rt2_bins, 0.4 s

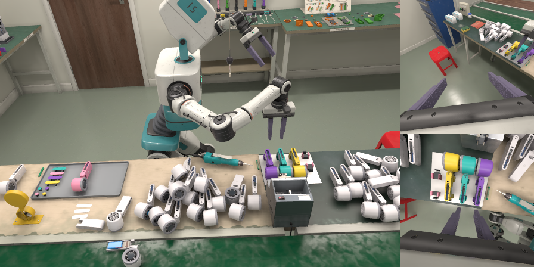R 476 -321 868, 0 0 -100, -100 -2 0, 40. L 494 112 1042, 59 -38 -71, -54 -84 0, 128. Base. Camera 211 -1421 1752, -5 79 -61, 100 2 -6

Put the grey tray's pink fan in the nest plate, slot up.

0 128 128 128 128 128 128 175 128 128 128 128 128 128 0 72 128 128
